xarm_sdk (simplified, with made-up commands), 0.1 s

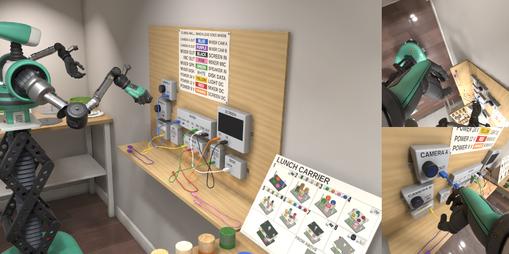R 556 -305 294, 41 23 -89, 54 -84 3, 16, tips 17 25 106, 17 68 108, 6 43 74, -10 41 66, -21 39 60. L 406 253 408, 35 -91 -21, -10 -25 96, 20, tips 15 -29 124, 21 -64 125, 4 -65 125, -12 -65 122, -28 -67 109. Base. Camera -287 -2119 737, 51 82 -28, 85 -53 1
right.set_servo_cartesian([556.3, -305.5, 294.1, 178.0, -27.6, 33.6])
right.set_gripper_position(141)
right.move_thumb(17.1, 25.0, 106.1)
right.move_index(17.1, 68.5, 108.0)
right.move_middle(6.5, 43.3, 73.9)
right.move_ring(-9.6, 40.7, 65.7)
right.move_little(-21.4, 38.7, 60.0)
left.set_servo_cartesian([406.4, 253.5, 407.6, 102.0, -10.2, 19.0])
left.set_gripper_position(177)
left.move_thumb(14.5, -29.2, 124.0)
left.move_index(21.0, -63.9, 124.9)
left.move_middle(4.1, -64.6, 125.1)
left.move_ring(-12.5, -64.6, 121.7)
left.move_little(-27.7, -67.4, 109.2)
base.move(0.0, 0.0, 0.0)

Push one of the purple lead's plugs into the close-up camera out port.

right.set_servo_cartesian([551.0, -274.2, 253.8, 178.2, -28.1, 43.0])
right.set_gripper_position(142)
right.move_thumb(17.1, 24.9, 106.1)
right.move_index(17.0, 68.4, 108.1)
right.move_middle(6.5, 43.4, 73.5)
right.move_ring(-9.6, 40.7, 65.8)
right.move_little(-21.2, 38.7, 60.0)
left.set_servo_cartesian([406.3, 253.3, 407.7, 102.1, -10.2, 19.0])
left.set_gripper_position(180)
left.move_thumb(14.6, -29.0, 124.0)
left.move_index(21.0, -64.0, 124.9)
left.move_little(-27.6, -67.2, 109.2)
base.move(0.0, -0.1, 0.0)
